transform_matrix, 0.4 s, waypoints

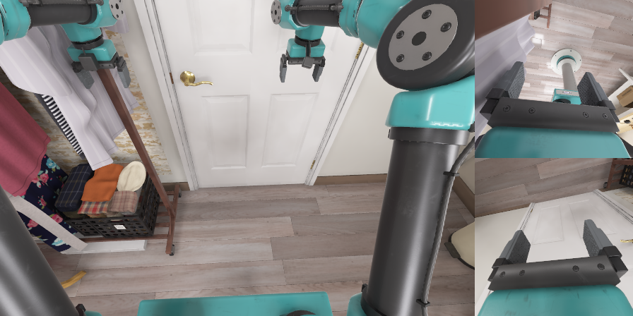R 692 -223 1111, 0 0 -100, 0 100 0, 94. L 639 337 1140, 0 0 -100, 0 -100 0, 94. Camera 47 -3 1496, 64 -3 -77, -4 -100 0
right matrix: -1.000 0.000 0.000 0.692 0.000 1.000 0.000 -0.223 0.000 0.000 -1.000 1.111; gripper: 0.094
left matrix: 1.000 0.000 0.000 0.639 0.000 -1.000 0.000 0.337 0.000 0.000 -1.000 1.140; gripper: 0.094

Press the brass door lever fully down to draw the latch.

right matrix: -0.997 -0.071 0.035 0.700 -0.069 0.997 0.035 -0.210 -0.038 0.032 -0.999 1.103; gripper: 0.070
left matrix: 1.000 -0.026 0.000 0.636 -0.026 -1.000 -0.009 0.330 0.000 0.009 -1.000 1.134; gripper: 0.070
